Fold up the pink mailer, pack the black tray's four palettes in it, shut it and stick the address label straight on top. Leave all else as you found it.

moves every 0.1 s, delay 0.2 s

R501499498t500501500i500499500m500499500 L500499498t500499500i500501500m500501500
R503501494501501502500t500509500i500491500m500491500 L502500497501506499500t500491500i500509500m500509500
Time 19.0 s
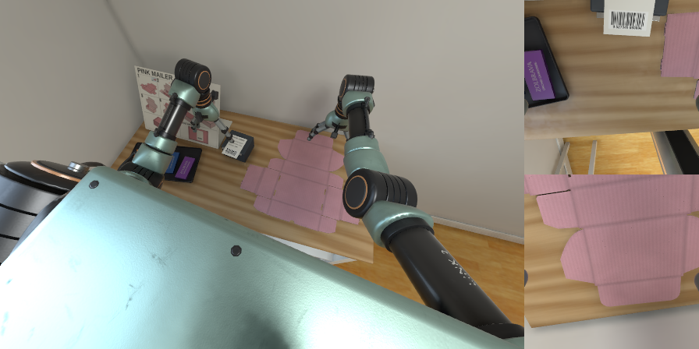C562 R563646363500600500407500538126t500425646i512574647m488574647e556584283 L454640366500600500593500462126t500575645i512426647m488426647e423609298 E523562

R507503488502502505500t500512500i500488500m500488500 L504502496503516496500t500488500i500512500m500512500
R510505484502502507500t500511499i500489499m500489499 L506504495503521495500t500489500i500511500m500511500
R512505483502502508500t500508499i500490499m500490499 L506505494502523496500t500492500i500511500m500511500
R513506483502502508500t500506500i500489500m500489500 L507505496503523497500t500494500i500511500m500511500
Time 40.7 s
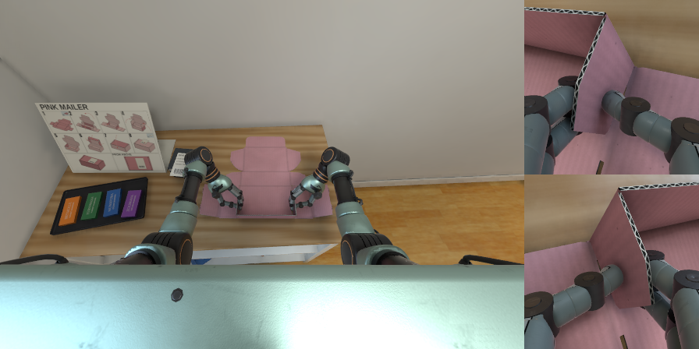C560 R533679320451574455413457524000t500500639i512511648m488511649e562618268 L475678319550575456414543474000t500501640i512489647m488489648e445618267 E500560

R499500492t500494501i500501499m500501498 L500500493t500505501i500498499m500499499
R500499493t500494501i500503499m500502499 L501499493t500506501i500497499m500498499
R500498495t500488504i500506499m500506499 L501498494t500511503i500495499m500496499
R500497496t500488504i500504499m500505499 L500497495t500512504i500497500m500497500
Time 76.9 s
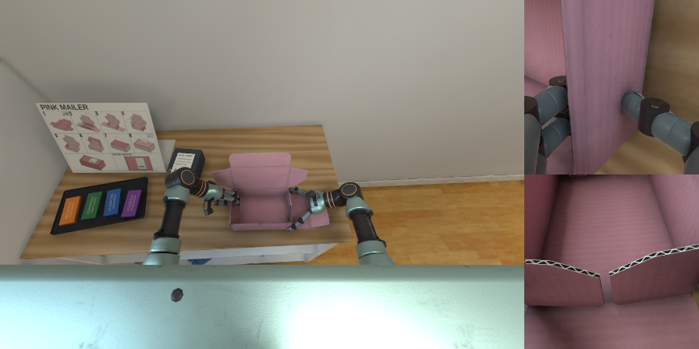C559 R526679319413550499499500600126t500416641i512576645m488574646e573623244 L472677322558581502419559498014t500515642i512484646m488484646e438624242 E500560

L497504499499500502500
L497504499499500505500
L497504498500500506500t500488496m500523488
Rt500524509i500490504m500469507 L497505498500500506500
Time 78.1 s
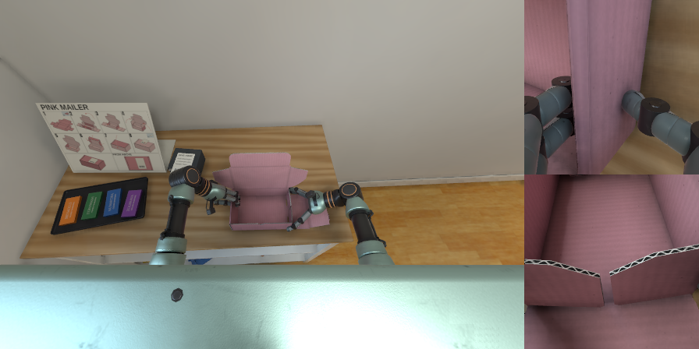C559 R526679319413550499499500600126t500416641i512576645m488574646e573623245 L472677322554584502416554498012t500515642i512486645m488486645e441624242 E500560

L495505498500500494500
L495505498500500494500
L495505499499500494500t500490497i500524488
L496505499499500495500
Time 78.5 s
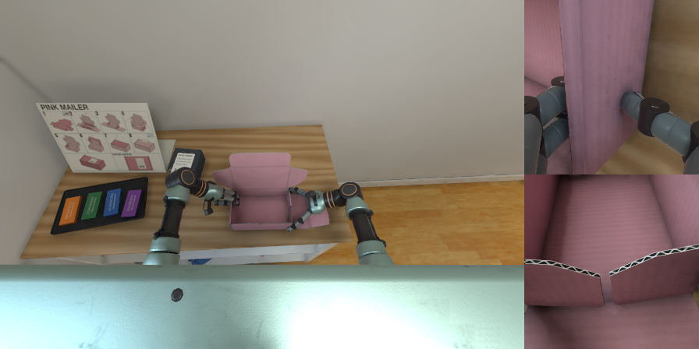C559 R526679319413550499499500600126t500416641i512576645m488574646e573623244 L472677322560580502420560498012t500515641i512486646m488486646e438624242 E500560

L496504499500500498500
L497503498500500502500
L497502498500500504500
L497502499500500504500
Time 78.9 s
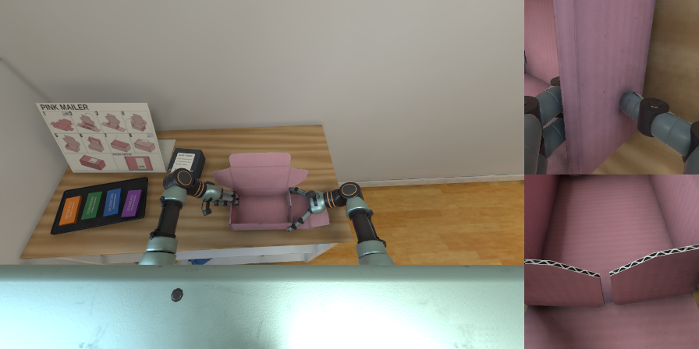C559 R526679319413550499499500600126t500416641i512576645m488574646e573623245 L471677322563578502422563498013t500515641i512485646m488485646e436624242 E500560

hold
hold
L497503499499500503500
L497503498499500505500t500491498i500524486m500523488
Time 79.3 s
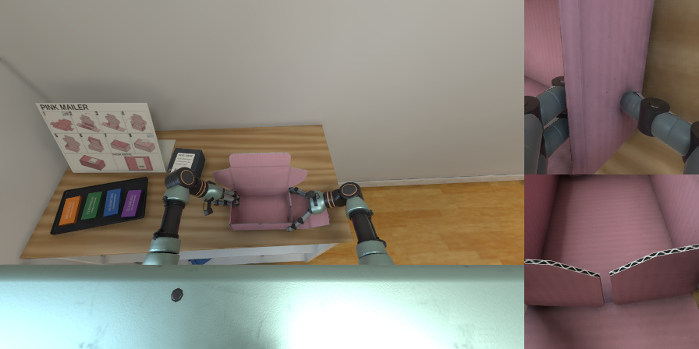C559 R526679319413550499499500600126t500416641i512576645m488574646e573623244 L472677322559581502419559498012t500515642i512486646m488486646e438624242 E500560

L497504498500500506500
L497504498500500506500
L497505498499500507500
L496505499499500506500
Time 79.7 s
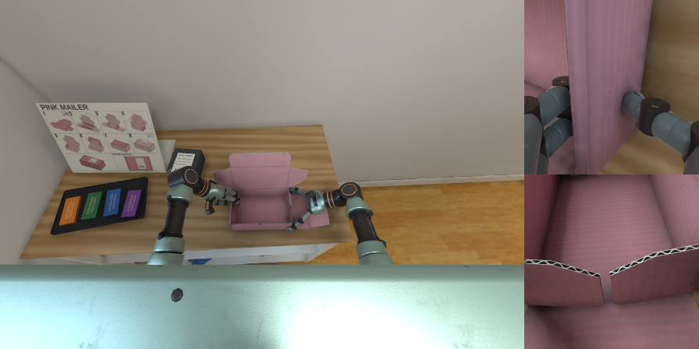C559 R526679319413550499499500600126t500416641i512576645m488574646e573623244 L472677322553585502415553498012t500516642i512487645m488487645e441624242 E500560

L496505499500500502500
L495505498500500497500
L495505498499500495500
L495505499499500495500
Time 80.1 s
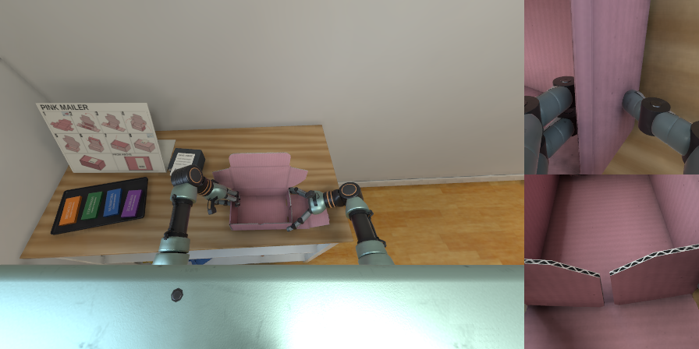C559 R525679319413550499499500600126t500416641i512576645m488574646e573623245 L472677322550587502413550498012t500516642i512488645m488488645e443625242 E500560

L495505499500500494500
L495505498500500494500
L495505498500500494500
L495505499499500494500
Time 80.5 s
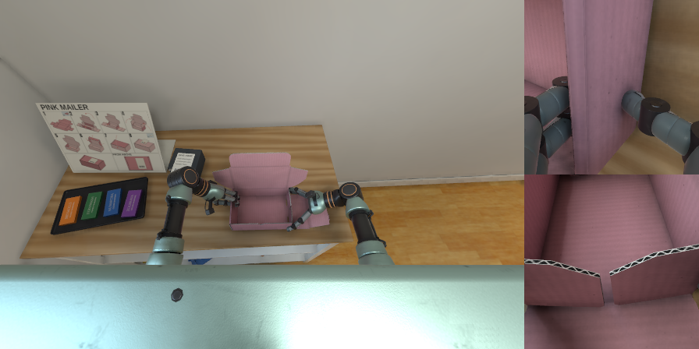C559 R526679319413550499499500600126t500416641i512576645m488574646e573623245 L472677322556583502417556498012t500516642i512487645m488487645e440624242 E500560

L495505499499500494500
L495504499500500495500
L496503498500500498500
L497503499499500501500
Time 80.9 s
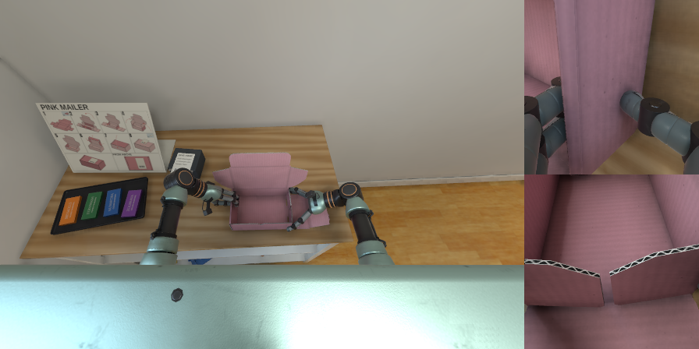C559 R526679319413550499499500600126t500416641i512576645m488574646e573623245 L471677322563578502422563498012t500515641i512486646m488486646e436624242 E500560

L497502499499500503500
L497502499500500504500
hold
L496502499
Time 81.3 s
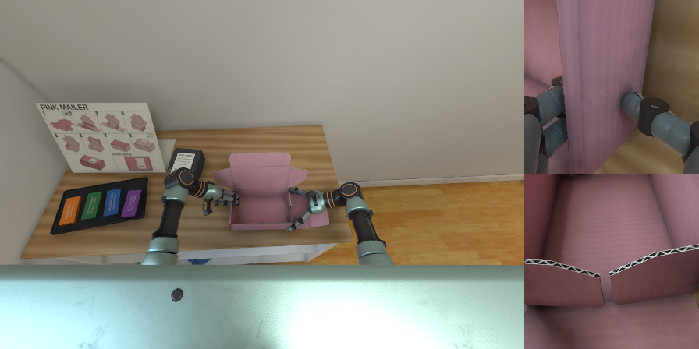C559 R526679319413550499499500600126t500416641i512576645m488574646e573623244 L472677322560580502420560497012t500515642i512486645m488486646e437624242 E500560

hold
hold
Rt500512505i500495502m500485505 L497502498499500507500t500492499
R500503499t500501500i500500501m500500501 L498502498499500515500
R501503499t500499499i500501499m500501499 L499502499499500519500
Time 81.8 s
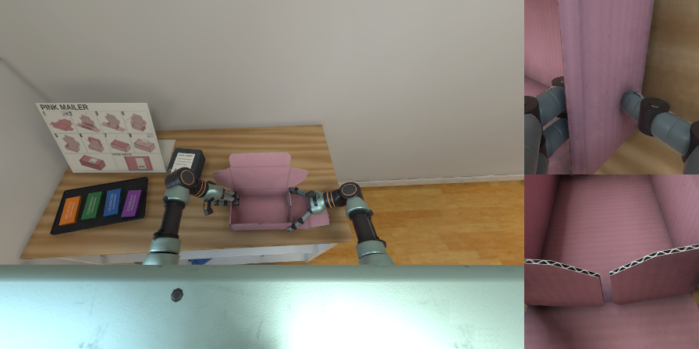C559 R526679319413550499499500600126t500416641i512576645m488574646e573623244 L472677322558582502418558497011t500515642i512486645m488487646e438624242 E500560

Rt500497499i500502499m500502499 L498502499499500518500t500492498i500521489m500520490
Rt500496498i500503498m500503498 L498503498500500511500i500519490m500517491
R500499500t500494496i500508495m500510494 L497503498
Rt500494495i500511493m500513491 Lt500488496i500515492m500514493
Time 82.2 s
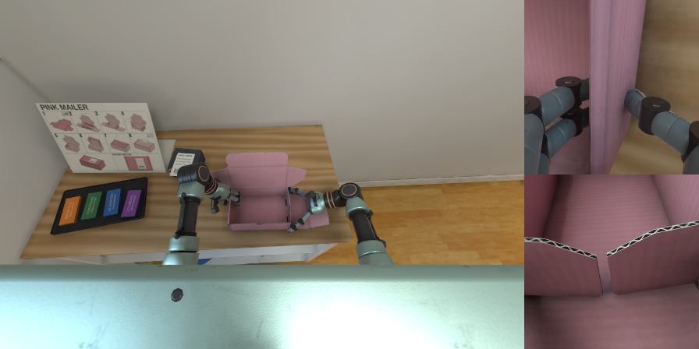C559 R526680318414550498499502600126t500413639i512579644m488577645e573623245 L471677322535594501406535497010t500518644i512491643m488491643e452624242 E500560

Rt500496496m500511492
Rt500499498i500505496 L498504498499500500500
R502499499t500501500m500502498
R511496496 Li500514493m500512494
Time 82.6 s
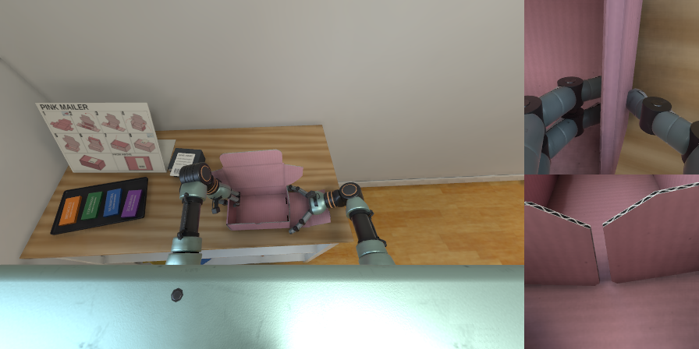C559 R526680318414550498499502600126t500408635i512589638m488589637e574623245 L471677322534594502406534497010t500518644i512492643m488492643e453624242 E500560

R520493492
R521490484
R516488476
R510481473
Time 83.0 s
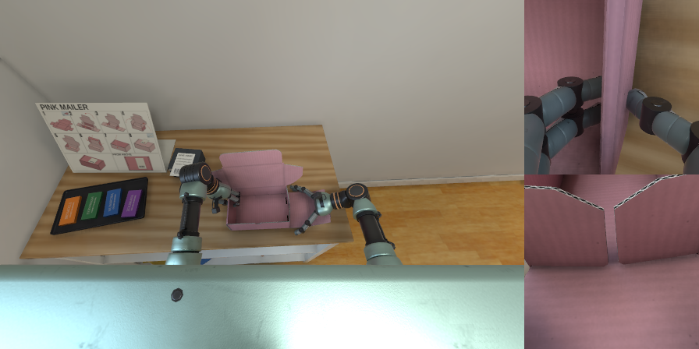C559 R533678315414550498499502600126t500409635i512590636m488590636e580622241 L471677322534594501406534497010t500518644i512492643m488491643e453624242 E500560

R505473474
R501464479
R498460485t500503502i500496503m500497502 Lt500487495i500513494
R492472493498499502500t500510508i500488508m500489508
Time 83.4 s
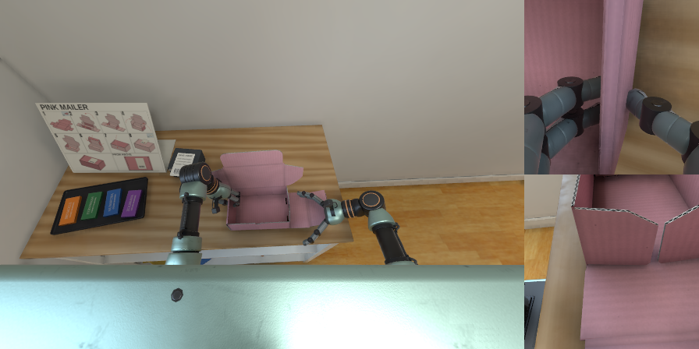C559 R537669305414551499499502600126t500409635i512590636m488590636e586620231 L471677322534594501406534497010t500518644i512492643m488491643e453624242 E500560

R486487499497499504500t500510507i500488508
R481493502496499504500t500512507i500488507m500489507
R481494501496499503500t500513505i500488504m500488505
R481494501496499504500t500509503i500488502m500488503
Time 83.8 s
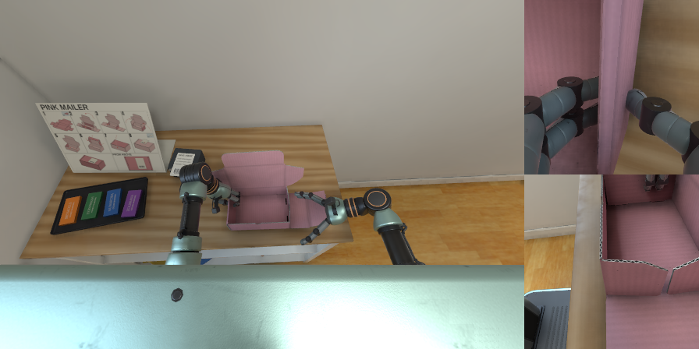C559 R532658303412547496498506600126t500419642i512578644m488580643e587620227 L471677322534594501406534497009t500518644i512491643m488491643e453624242 E500560

R482493501496499504500t500506502i500488501m500491502
R482493502497499503500t500503500i500488500m500487501
R481494502497499503500t500504500i500488500m500487500
R481494501496499504500t500509500i500488500m500488500
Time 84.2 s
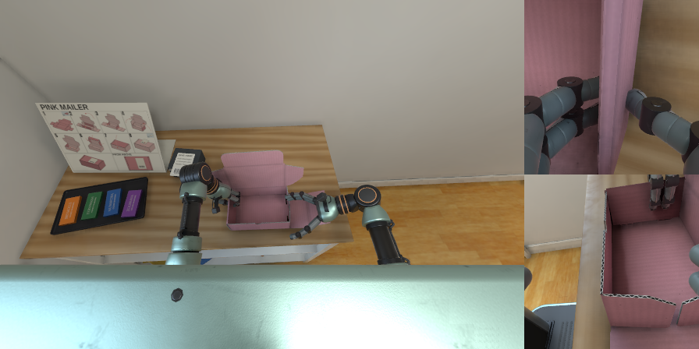C559 R524655303410542492496511599118t500429646i512562647m488566647e579622229 L471677322534594501406534497009t500518644i512491643m488491643e453624242 E500560

R482494501496499504500t500510500i500488500m500488500
R482494501496499503500t500510500i500488500m500488500 Lm500511495
R482494501496499503500t500509500i500488500m500488500
R483495502496499503500t500509500i500488500m500488500
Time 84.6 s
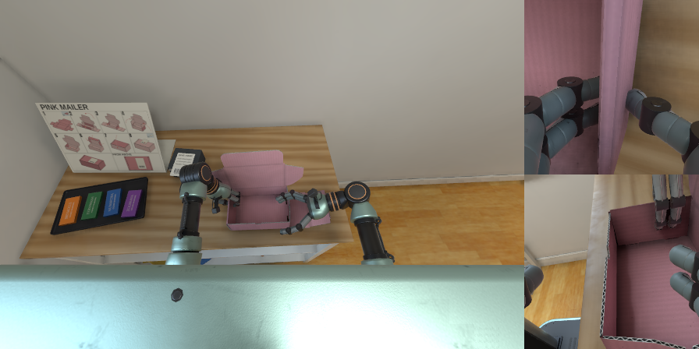C559 R517653304408537489494516599095t500439646i512549647m488552647e574623231 L471677322534594501406534497009t500518644i512491643m488491643e453624242 E500560

R482496504496499504500t500509500i500495500m500489500
R483498506496499504500t500510500i500495500m500495500
R483499507496499504500t500510500m500496500
R483501507496499504500t500510500
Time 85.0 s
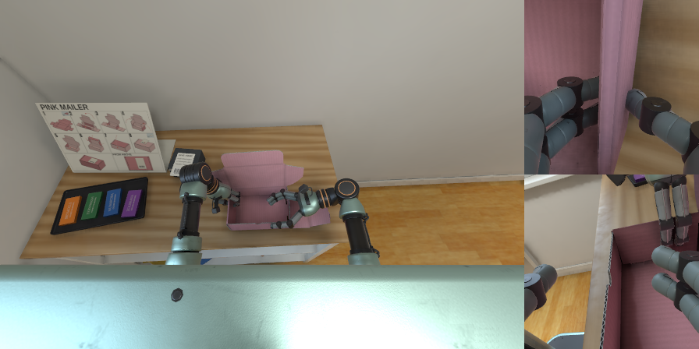C559 R508651306406531484491523597069t500451646i512538647m488538647e564625236 L471677322534594501406534497009t500518644i512491643m488491643e453624242 E500560

R483501508496499504500t500498500i500499500m500499500 Lt500487495i500512495
R483501508495499504500t500505499i500494499m500494499
R483501508495499504500t500503500i500499500m500499500
R484502508496499503500i500501500
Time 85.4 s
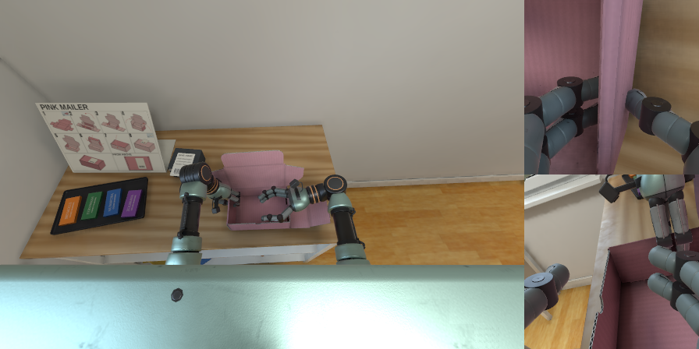C559 R502652309405524481489528595062t500457646i512536647m488536647e559625240 L471677322534594501406534497009t500517644i512491643m488491643e453624242 E500560

R485503507497499503500t500504500i500499500m500499500
R486504505498499502500t500503500i500501500m500501500
R489505502499500501500t500502500i500501500 L499503499
R491506500 L504503504500500497500
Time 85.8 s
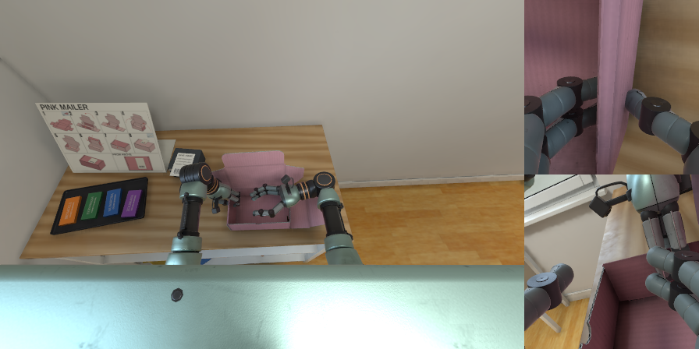C559 R494653312404518478485533593054t500463646i512534646m488534646e553624248 L471677322534594501406534497009t500517643i512491643m488491643e453624242 E500560

R492507500 L509503509500500495500
R492507500 L512503513500500494500
R493507500 L514503513500501494500
R496504500 L514503513500501494500
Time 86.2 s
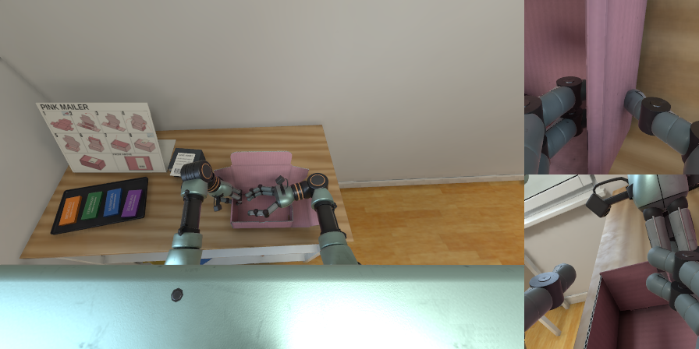C559 R491656312404517478485533593054t500464646i512535646m488535646e552623249 L474677325538592501408538497010t500517643i512490644m488490644e453624244 E500560

L514503512500501493500
L513503512500500493500
L513503513500500493500i500515492m500513494
L513504513500501494500
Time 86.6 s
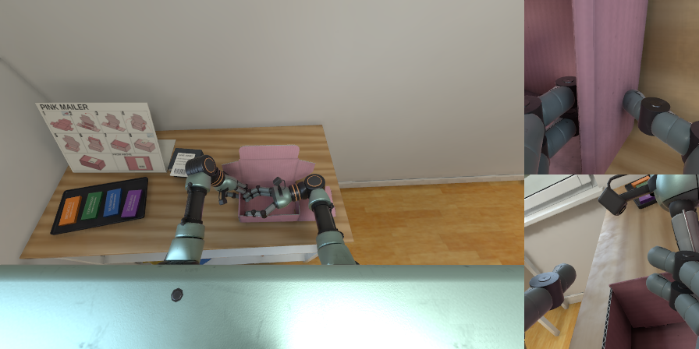C559 R489657312404518478485533593054t500464646i512535646m488535646e550623249 L481677331548588501412548498010t500516643i512489644m488489644e453622252 E500560

L513504512500501494500
L508503506500500496500
L503503502
hold
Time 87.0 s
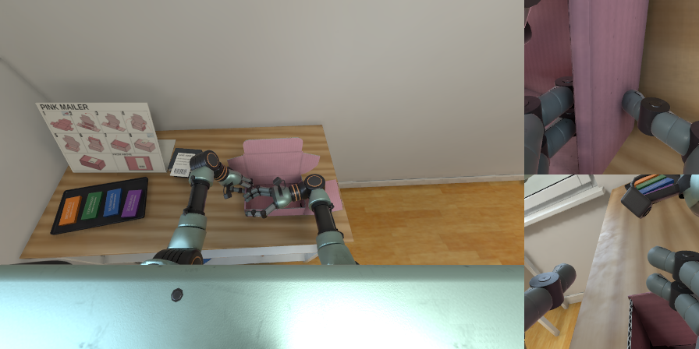C559 R489657312404518478485533593054t500464646i512535646m488535646e550623249 L486677336554584500416554499010t500516642i512489644m488489644e453621257 E500560

hold
hold
hold
R501500501
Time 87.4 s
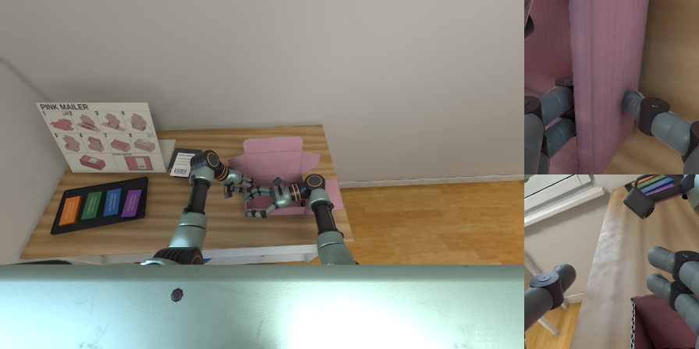C559 R489657312404518478485533593054t500464646i512535646m488535646e551623249 L486677337554584500416554499010t500516642i512489644m488489644e453621257 E500560

hold
hold
hold
R498505499499499501500
R496510498499498502500
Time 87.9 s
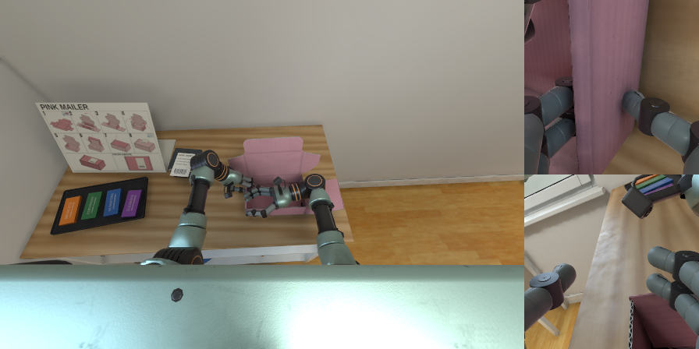C559 R489657313404518478485533593054t500464646i512535646m488535646e551623250 L486677336554584500416554499010t500516642i512489644m488489644e453621257 E500560

R497511498 L501504499
R500510499500499499500 L501505499
R502513498m500503501 L501506499
R503516497 L501506499
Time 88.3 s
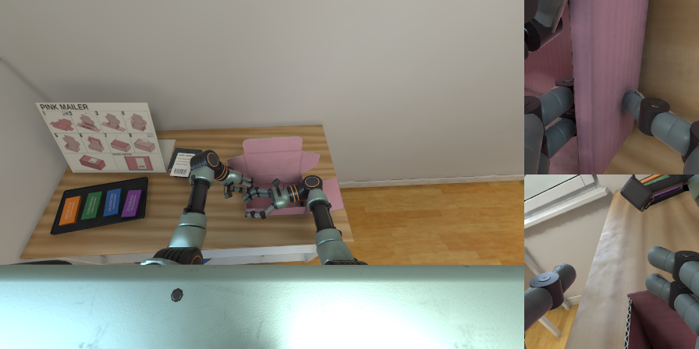C559 R488660312404515477483533593054t500464646i512535646m488533646e550623252 L486677336554584500416554499009t500516642i512489644m488489644e453621257 E500560

R503517496498500498500m500507502 L502506499t500492498
R503516495m500510502 L502506499t500494498i500510495m500509496
R503515494m500513502 Lt500499500i500504499m500503499
R504515494m500515502 L502504500t500502501i500499500m500499500
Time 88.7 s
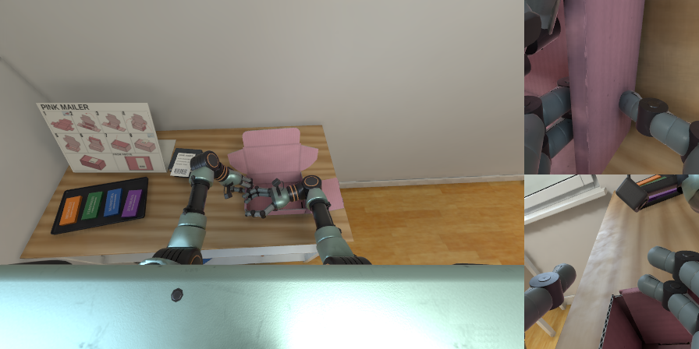C559 R488662314404515477482530594051t500464646i512535646m488527645e551622255 L486678337554584501416554499005t500513641i512491643m488491643e452621258 E500560

Rm500517502 L502503500t500503501i500498500m500498500
R503515494m500519502 L502502500t500503501
R502517494m500521502 L501499500
R502519493m500523502 Li500499500m500499500
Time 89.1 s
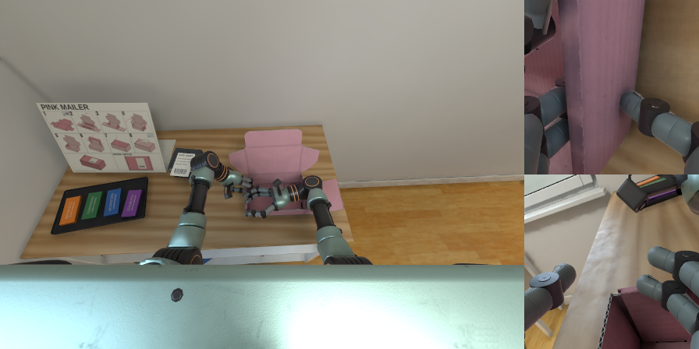C559 R489662314404515477482529594050t500464646i512535646m488527645e551622255 L486679337554584501416554499009t500515641i512489644m488489644e452621258 E500560

R502521493m500525503 L500499500
R502523493m500527503 L500499500
R502524493m500529502
R499500501500500500500t500502500i500499501m500530503 L499501501
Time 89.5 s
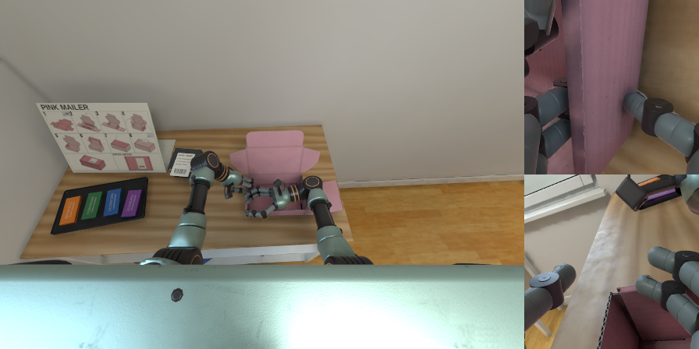C559 R489662315404514478482528594050t500464646i512535646m488526645e551622256 L486678337554584501416554499013t500518642i512488644m488488644e452621258 E500560

R499501502i500499500m500532502 L499501502
R498502503m500529501
hold
Rm500519499
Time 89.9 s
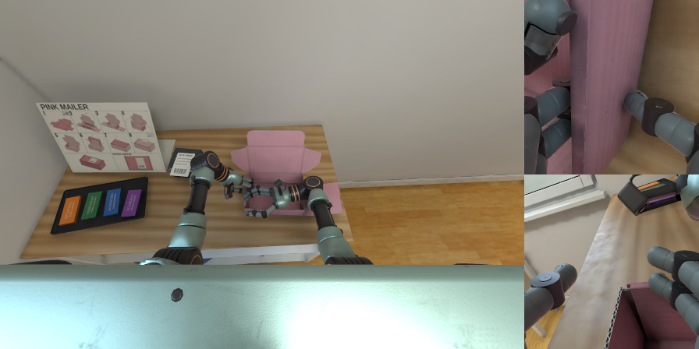C559 R489661314403513478482525595055t500465646i512535647m488538648e551622255 L486678337554584500416554499013t500518642i512488644m488488644e452621258 E500560

R501504499m500518499
R501503499m500516499
R500502499m500514499 Lt500498499
R500501499m500513499
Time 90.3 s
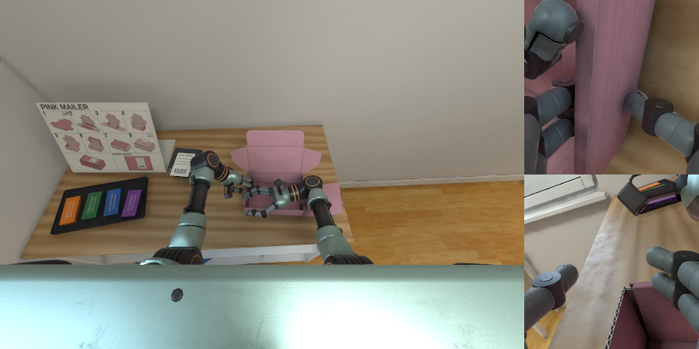C559 R489661314403513477481526595055t500465646i512534646m488540648e551622255 L486678337554584500416554499013t500518642i512488644m488488644e452621258 E500560

Rm500510499
R501500498m500508500
Rm500506500
Rm500503500
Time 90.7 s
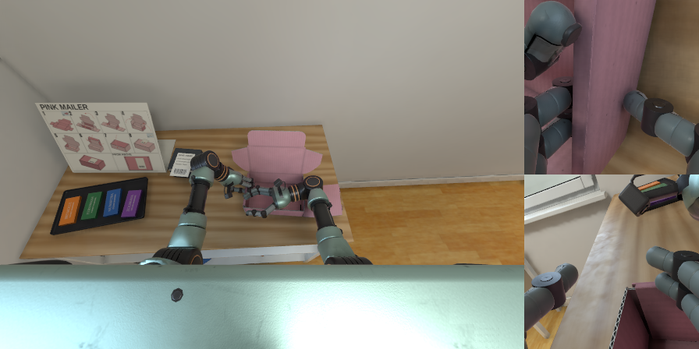C559 R489661314403513478482527595056t500465646i512534646m488542647e551622254 L486678336554584500416554499013t500517641i512488644m488488644e452621257 E500560

R500498498499500499500t500498500i500502500m500501500
R501492494496500496500m500499500 Lm500501499
R502488492494500495500m500497500
R501492494496500497500m500493499 Lt500499500m500502499
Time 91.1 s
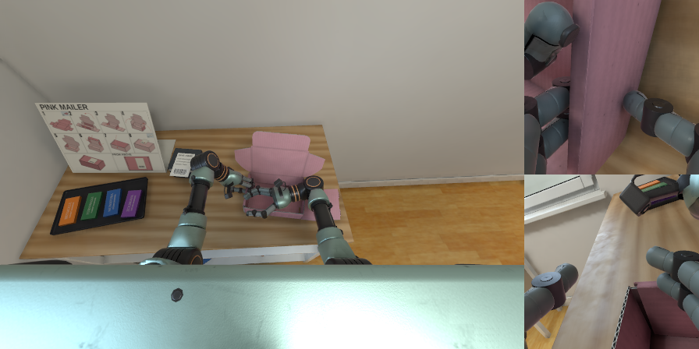C559 R489661313403514478482528594057t500465646i512534646m488544647e551622253 L486678336554584500416554499013t500517641i512488644m488487644e452621257 E500560

Rm500493499
R500499499
Rm500497500
R506497499501499500500t500506500i500494500m500495500 L497499499t500499500m500503499
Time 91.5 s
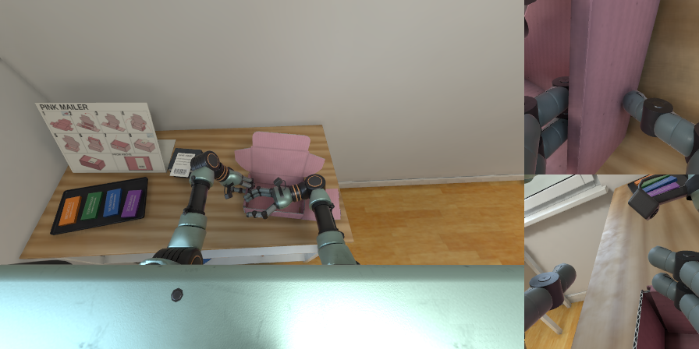C559 R490658311404517477484534593056t500464646i512535646m488538646e551623249 L486678336554584500416554499013t500517641i512488644m488487644e453621257 E500560

R524489498502498500500t500512500i500488500m500488500 L489498499500500501500
R540484499506497499500t500513500i500488500m500488500 L482498498500500502500
R545487502513495498500t500506499i500489500m500488500 L479498499501500502500
R543493507520491498500t500505499i500495500m500495500 L479498499501500502500
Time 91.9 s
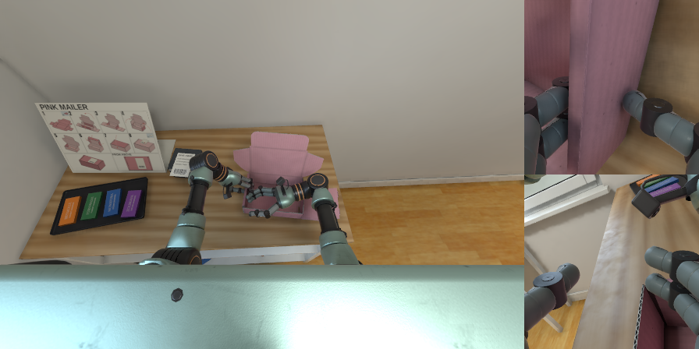C559 R497655311405518475482532593041t500471646i512528646m488530647e557624248 L483678336554584500416554499012t500517642i512488644m488488644e450621256 E500560

R539499511525488497500t500503500i500497500m500496500 L480497499500500502500
R538503513529487496500t500505499i500498499m500498499 L481495499
R536504513530487496500t500500501i500499500m500499500 L487488499m500502499
R538503514531486496500t500504499i500497499m500497499 L492480498501500498500
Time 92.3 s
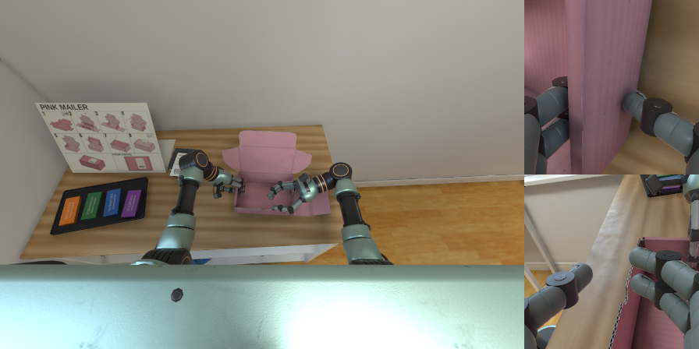C559 R513653315409528471471507596027t500477645i512521646m488522646e566623253 L475677336551586501414551499012t500517642i512488644m488488644e445622256 E500560

R537503513530486496500t500500501i500501501m500500501 L496473498501500493500
R538504512531486495500i500500501 L498471499500500491500t500508504i500499503m500495503
R538505513531486495500m500500501 L499478499500500493500t500505503i500496502m500496502
R538507514530486496500t500499500 L501489499500500496500t500493499i500505499m500505499
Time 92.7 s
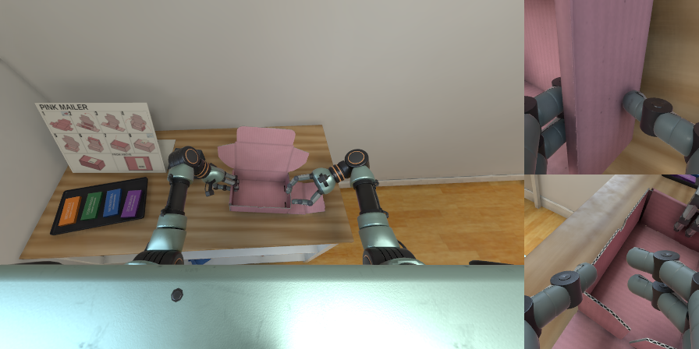C559 R532655322418549471450463578023t500480645i512520646m488520646e578620259 L471668335556583501417556499013t500517642i512487644m488488644e438622255 E500560

R540510514530487496500 L501498499t500479492i500514494m500515494
R542513514529488496500 L500502500t500475489i500518492m500519492
R544517515528487496500 L500503499t500483492i500514494m500514494
R542519515527488496500 L500503499t500490496i500510497m500511497
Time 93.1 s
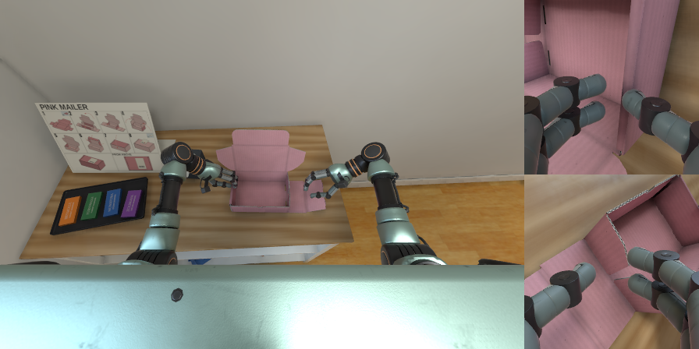C559 R547659328425563480436440548024t500479646i512520647m488520647e585617260 L471664336560580501420560499005t500513642i512491644m488491644e438622255 E500560

R536521513523490497500 L500504499t500509508i500494506m500494506
R527523509517492498500 L499503499i500495505m500495505
R513517505510496498500 L499502499t500506505i500498503m500498503
R490490496495503500500 L500500499t500503504i500502501m500502501
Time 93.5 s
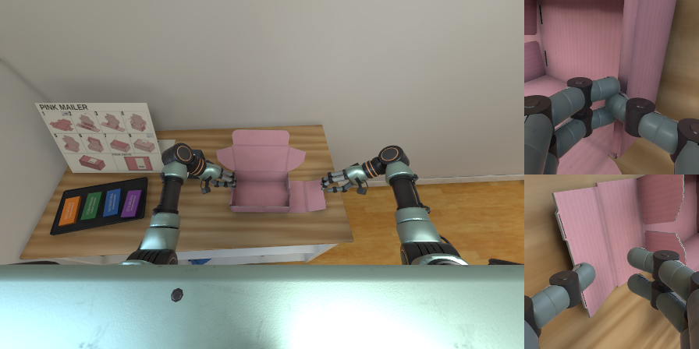C559 R566669336431572495428431507024t500479646i512520647m488520647e594613262 L471665336560580501420560499000t500504641i512495645m488495645e437622255 E500560

R486483494491504501500 L500500499t500503504
R494492497 Lt500501503
Lt500497499i500507497m500507497
Lt500488493i500516492m500515492
